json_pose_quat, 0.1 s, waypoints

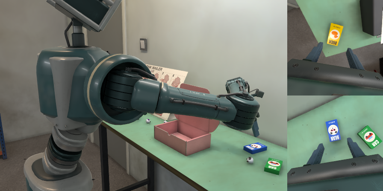R 633 -218 101, 40 -8 -91, -18 -98 1, 67. L 419 626 112, 2 -1 -100, -55 -83 0, 68. Base. Camera -277 -779 504, 56 79 -25, 82 -58 -1
{"right": {"position": [0.633, -0.218, 0.101], "rotation": [0.022, 0.974, -0.086, 0.209], "gripper": 0.067}, "left": {"position": [0.419, 0.626, 0.112], "rotation": [0.004, 0.957, -0.288, 0.009], "gripper": 0.068}, "base": [0.000, 0.000, 0.000]}

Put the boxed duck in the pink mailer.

{"left": {"position": [0.417, 0.633, 0.111], "rotation": [-0.002, 0.956, -0.294, 0.000]}}
